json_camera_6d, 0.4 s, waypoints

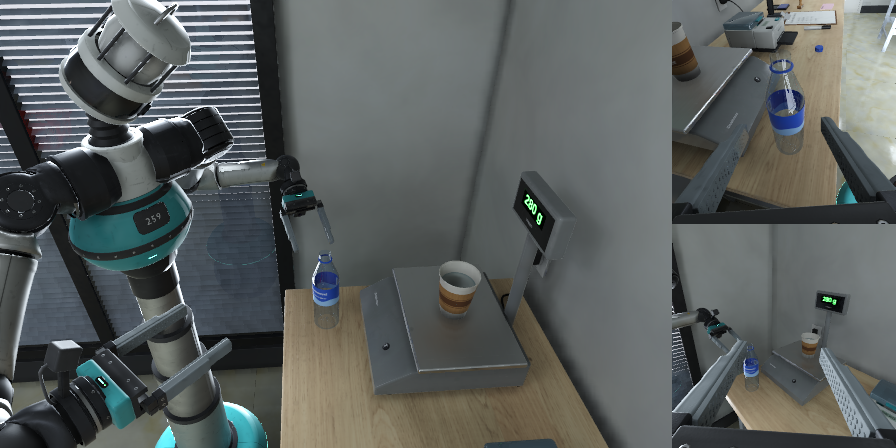R -180 139 602, 62 -40 67, 78 40 -48, 80. L -57 47 1144, 33 87 -38, -93 22 -30, 80. Camera 891, 0 -81 -58
{"right": {"position": [-0.180, 0.139, 0.602], "rotation": [0.078, -0.824, -0.562, 0.781, 0.401, -0.480], "gripper": 0.080}, "left": {"position": [-0.057, 0.047, 1.144], "rotation": [0.174, -0.448, -0.877, -0.928, 0.222, -0.298], "gripper": 0.080}}

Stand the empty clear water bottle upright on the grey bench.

{"right": {"position": [-0.180, 0.139, 0.602], "rotation": [0.078, -0.824, -0.561, 0.780, 0.401, -0.480], "gripper": 0.080}, "left": {"position": [-0.060, 0.035, 1.144], "rotation": [0.178, -0.439, -0.881, -0.929, 0.221, -0.298], "gripper": 0.080}}
